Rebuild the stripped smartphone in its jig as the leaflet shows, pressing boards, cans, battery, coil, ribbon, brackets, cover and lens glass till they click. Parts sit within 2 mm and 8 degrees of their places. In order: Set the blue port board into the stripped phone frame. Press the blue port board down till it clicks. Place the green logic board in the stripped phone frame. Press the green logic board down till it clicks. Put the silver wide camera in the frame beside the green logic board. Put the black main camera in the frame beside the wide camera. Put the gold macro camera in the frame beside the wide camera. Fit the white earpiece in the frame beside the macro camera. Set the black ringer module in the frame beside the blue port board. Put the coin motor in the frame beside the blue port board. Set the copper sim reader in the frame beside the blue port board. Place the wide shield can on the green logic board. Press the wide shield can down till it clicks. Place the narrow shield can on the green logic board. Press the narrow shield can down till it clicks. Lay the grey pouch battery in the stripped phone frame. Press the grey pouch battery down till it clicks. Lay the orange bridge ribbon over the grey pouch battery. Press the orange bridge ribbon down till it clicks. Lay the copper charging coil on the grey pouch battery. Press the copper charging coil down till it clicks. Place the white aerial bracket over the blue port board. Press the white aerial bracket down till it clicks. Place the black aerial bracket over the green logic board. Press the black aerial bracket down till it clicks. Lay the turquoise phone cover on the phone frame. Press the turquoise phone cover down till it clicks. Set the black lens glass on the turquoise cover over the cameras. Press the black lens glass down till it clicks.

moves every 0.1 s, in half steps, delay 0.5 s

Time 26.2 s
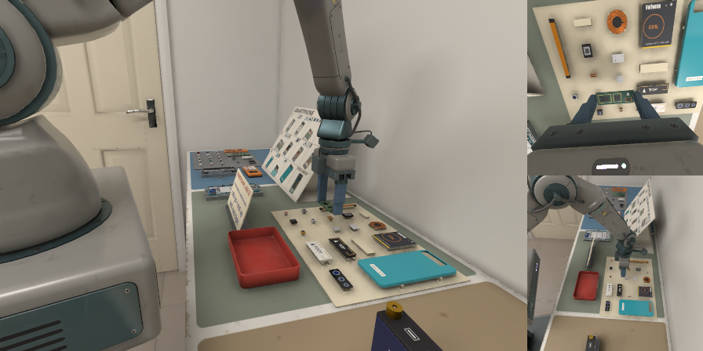C517 R535566403499600500525500403068e499439361

R430506589e461524552
R430510589e461528552
R430512589e461534554
R430516589e459540551
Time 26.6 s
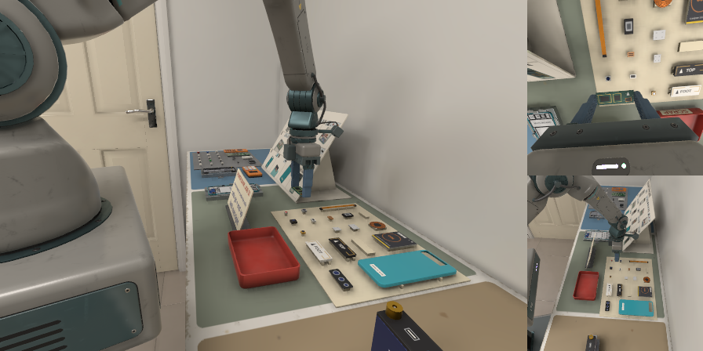C517 R523564420499600500525500403068e493440369

R430518589e459546551
R433518587e460550549
R439518581e461550545
R456526556e475546533
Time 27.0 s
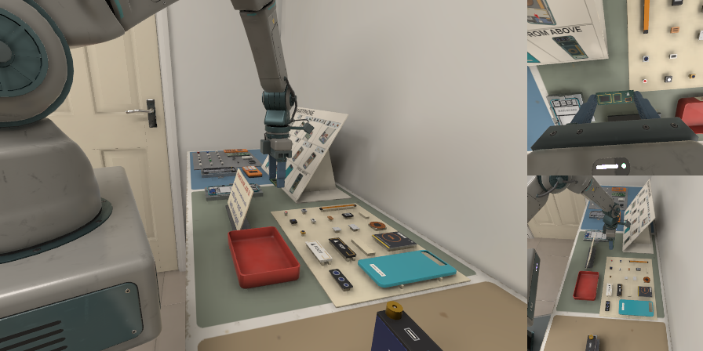C517 R506565441499600499525499403068e482447384

R475532531
R493530511
R499518502
R500508500
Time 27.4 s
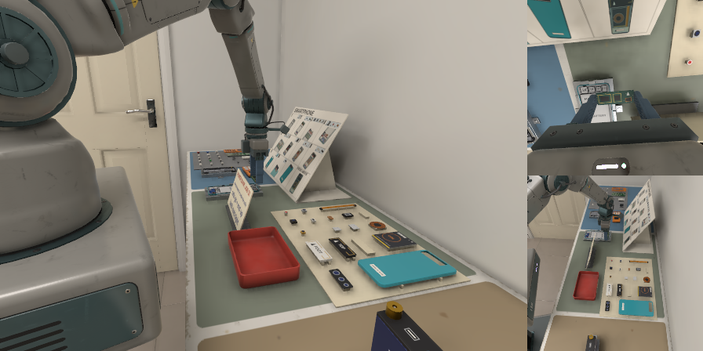C517 R492569460499600499525499403068e474457394

hold
hold
R501500498
hold
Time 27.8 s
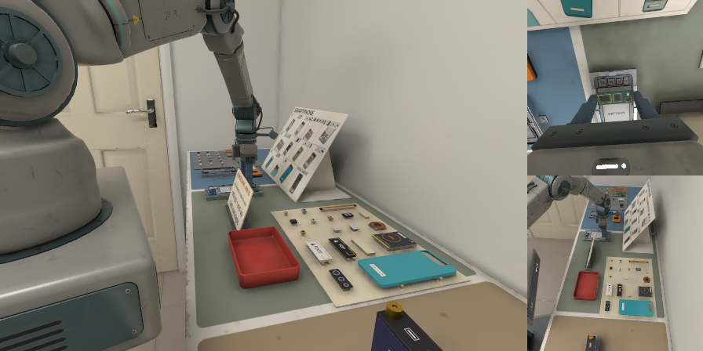C517 R487575466499600499525499403068e472464398

hold
hold
hold
hold
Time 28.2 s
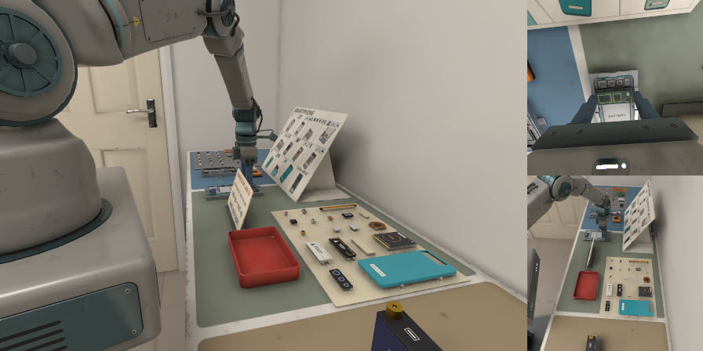C517 R487576466499600499525500403068e472464398

R499504502
R498508501
R498510501
R498510499
R500508500
hold
R500502500
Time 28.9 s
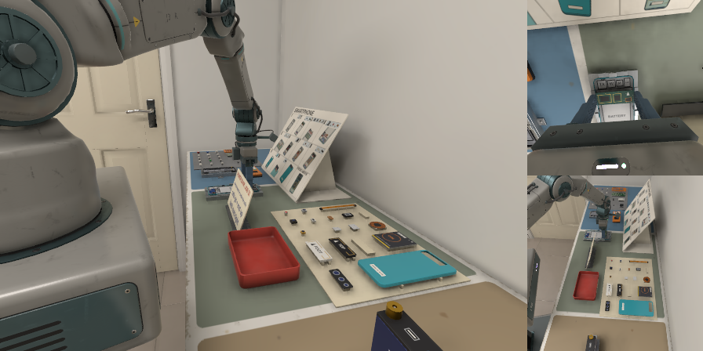C517 R487576466499600500525500403068e472464398

hold
R500502500
R500502500
hold
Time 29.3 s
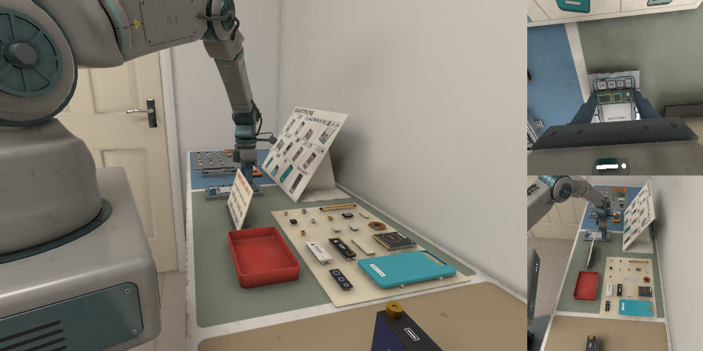C517 R487578466499600499525500403068e472466398

hold
hold
hold
R500500500500500500504
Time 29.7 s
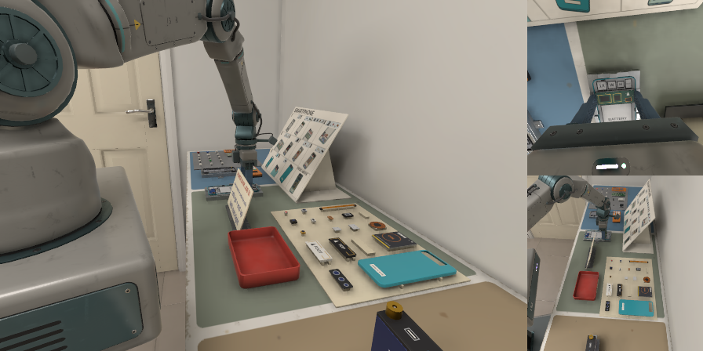C517 R487579466499600499525500403068e472466398

hold
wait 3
R501496498
R501492498
R500492500
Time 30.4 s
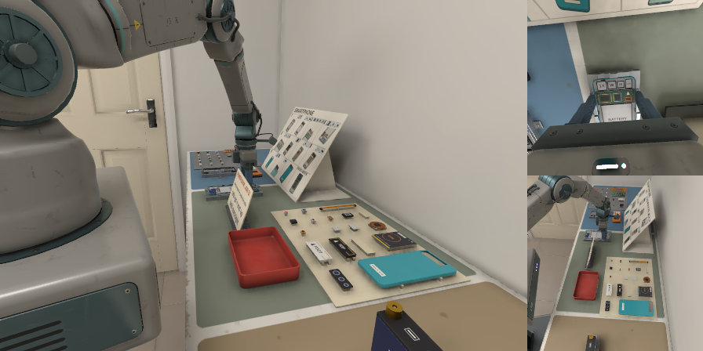C517 R487579466500600499525499403072e472466398

R500494500
hold
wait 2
R500502500500500500460
R500502500500500500460
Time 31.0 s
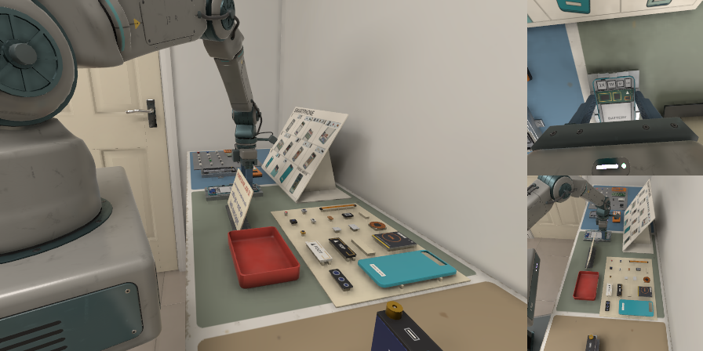C517 R487577466500600499525500403072e472465398

R500500500500500500460
R500498500500500500460
hold
hold
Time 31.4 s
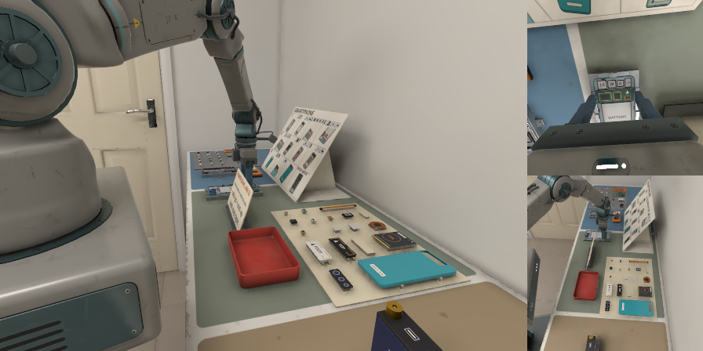C517 R487577466499600499525500403072e472465398

hold
R501500498
R501502498
hold
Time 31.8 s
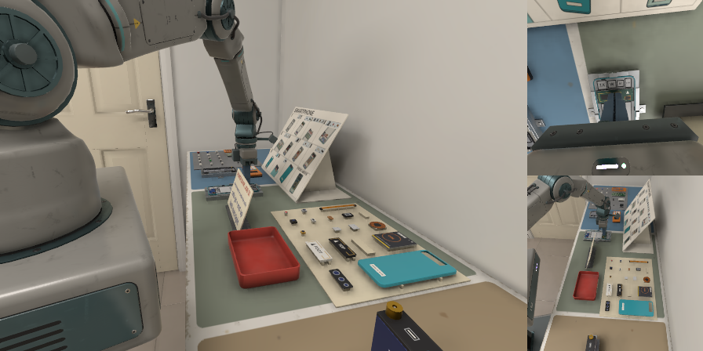C517 R487577466499600499525500403000e472465398

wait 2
R500502500
R500506500
R500510500
R500514500
R500518500
R500526500
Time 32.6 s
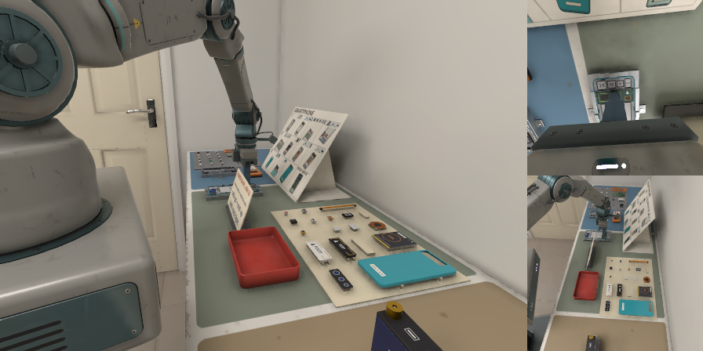C517 R487577466499600499525500403000e472465398

R500528500
R500528500
hold
hold
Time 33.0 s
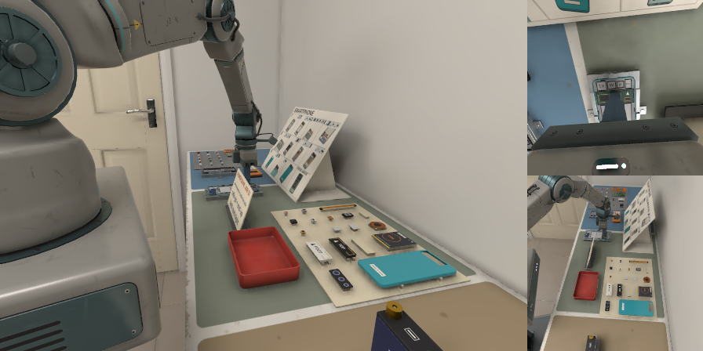C517 R487578466500600500525500403000e472466398

R501498498
R506470493
R529446470
R553438444502500499520
R569452428
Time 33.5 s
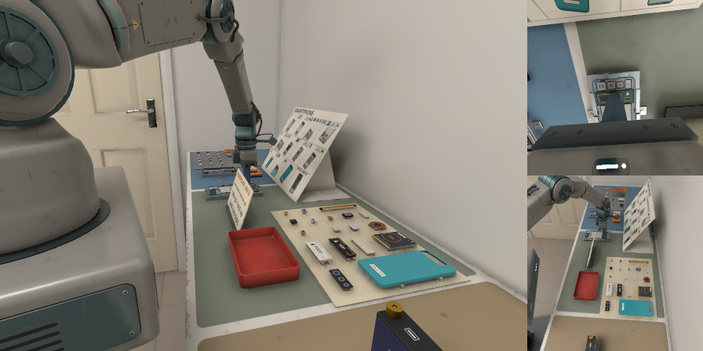C517 R487579466500600500525500403000e472467399

R574468425
R575478421
R578486418
R578496418
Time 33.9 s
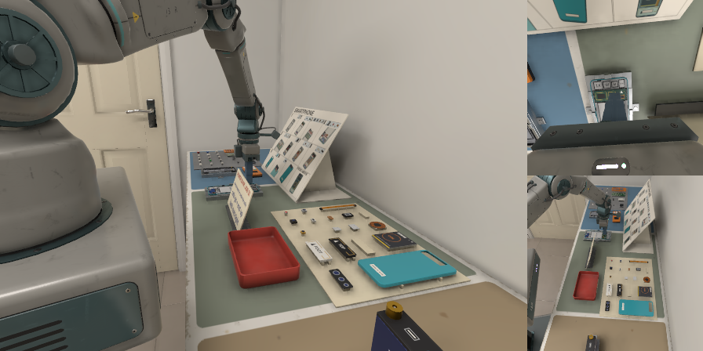C517 R491572462500600500525500403000e473461396

R578504418
R576508419499502502500
R570512424e549498455
R552520446e539508471
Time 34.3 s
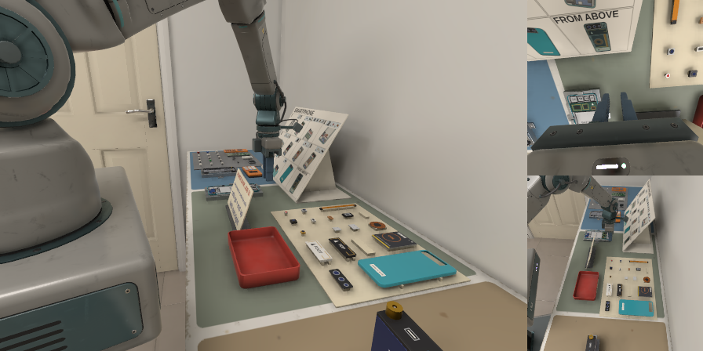C517 R508565443500600501525500403020e484447383

R529526469e524514488
R510526486498500499500e512516501
R503518497
R502508501
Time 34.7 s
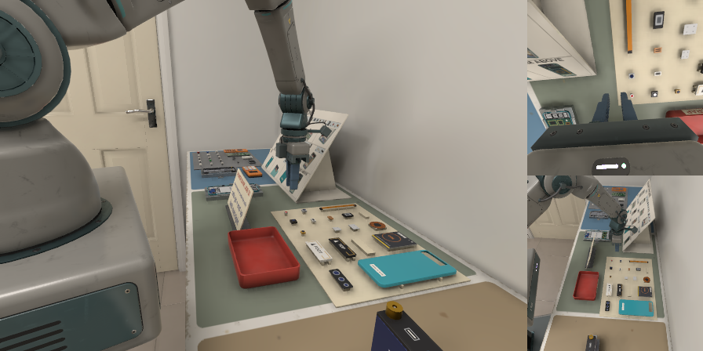C517 R524566427499600500524501403020e494445373

hold
hold
hold
hold
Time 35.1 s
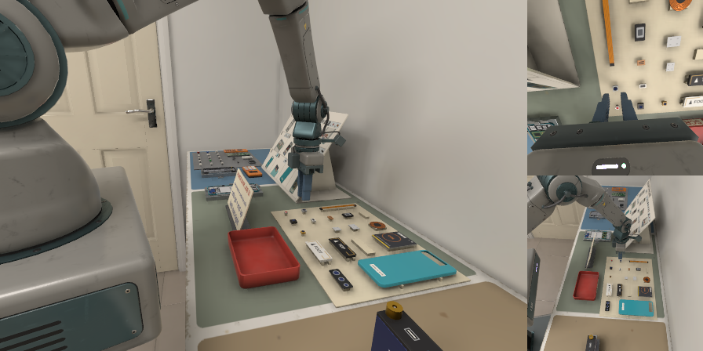C517 R528571422499600500524500403020e497447371

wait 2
R501520498500498500500
R501540498
R501540498
R500526500
R500514500
R500508500
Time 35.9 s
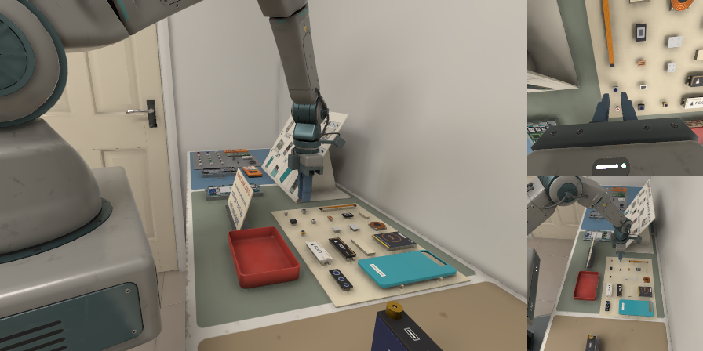C517 R528572422499600500524500403020e497448372

R500504500
hold
R500500500500500500490
hold
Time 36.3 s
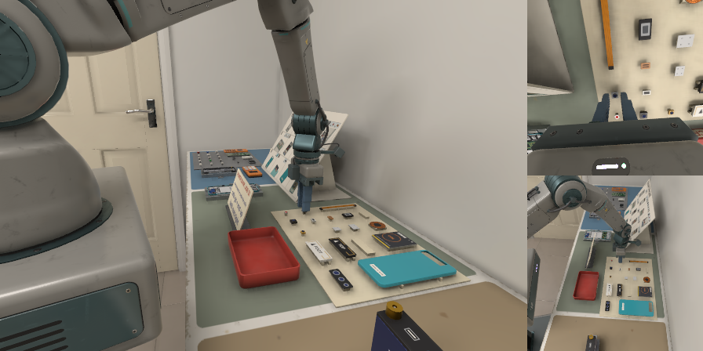C517 R528579422499600500525500403020e499453374

hold
hold
hold
hold
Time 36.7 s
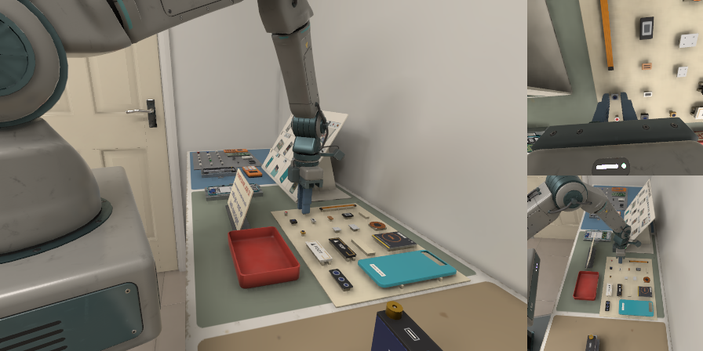C517 R528580422499600500525500403020e499453374

R497472503
R491448512
R471442538
R450454563
R439466581
R434476584501500498500
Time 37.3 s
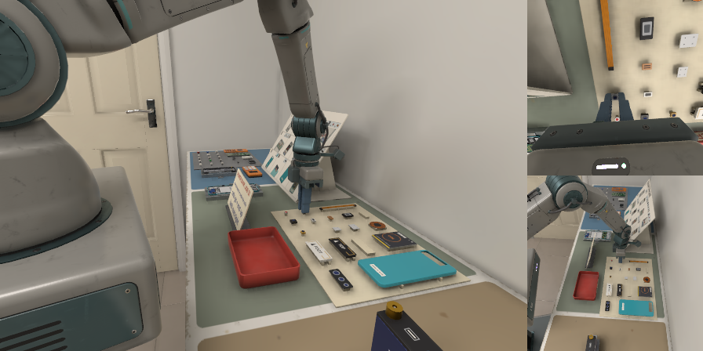C517 R528580422499600500525500403012e499454374

R432486583
R431494585
R433504586
R434512584
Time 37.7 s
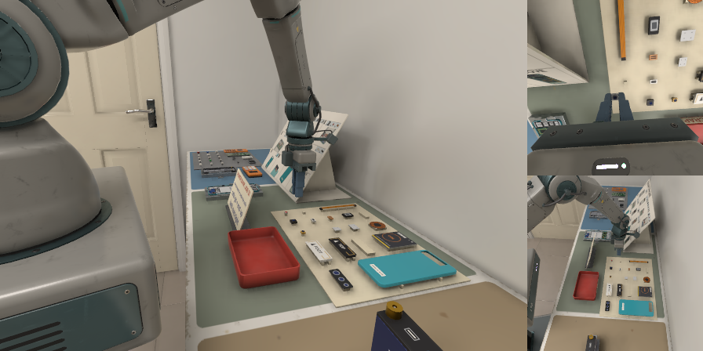C517 R521569432499600500525500403012e491448378

R434518582
R440520575499500502500
R459526553
R478532527
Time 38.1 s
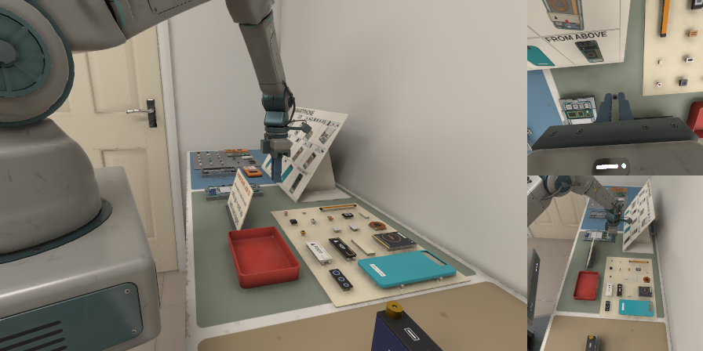C517 R507566450500600500525500403012e481452388

R494528509
R499518502
hold
R501502498
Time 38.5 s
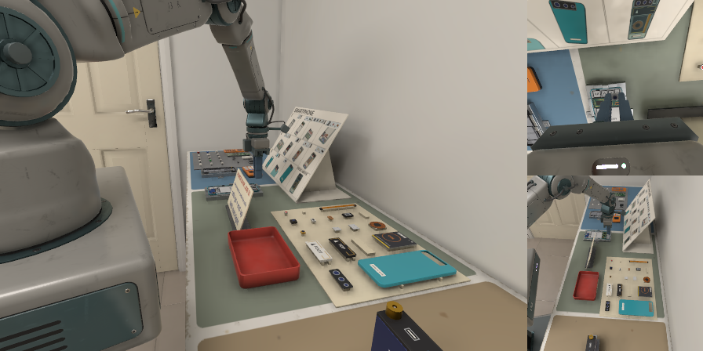C517 R494570466499600499525499403012e474463397

hold
hold
hold
hold
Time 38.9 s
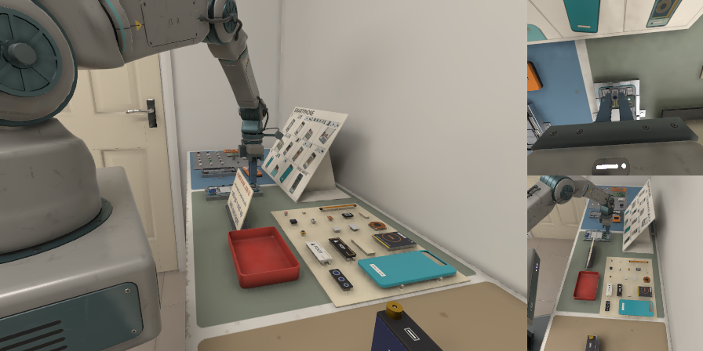C517 R492575468499600499525500403012e473467398

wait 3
R500504500
R500510500
R500512500
R500512500
R500508500
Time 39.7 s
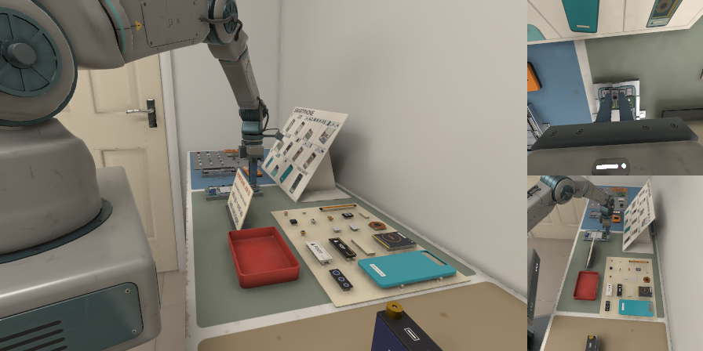C517 R492575468499600499525500403012e474467398

R500504500
hold
R500502500
hold
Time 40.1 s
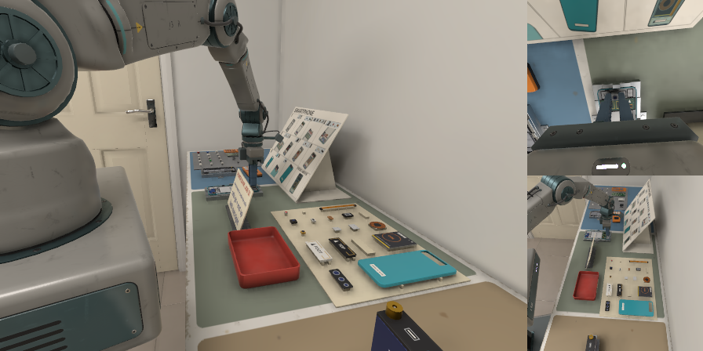C517 R492577468499600499525500403012e474469399

R500502500
R500502500
R500504500
hold
hold
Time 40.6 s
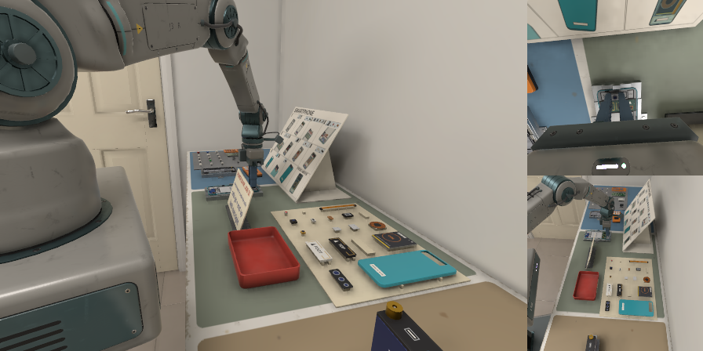C517 R492578468499600499525500403012e474469399

R500502500500500500503
hold
R500500500e505500497
R500494500e507496496
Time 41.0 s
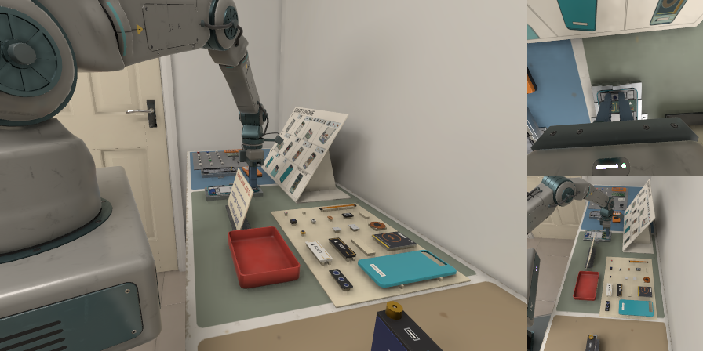C517 R492578468499600499525500403012e474470399

R500490500
R500486500
R501488498
R501492498
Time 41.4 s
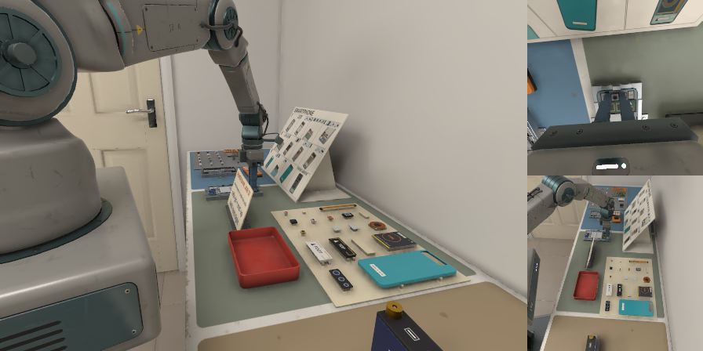C517 R492579468499600499525499403015e474470399

hold
R500500500
hold
R501496498
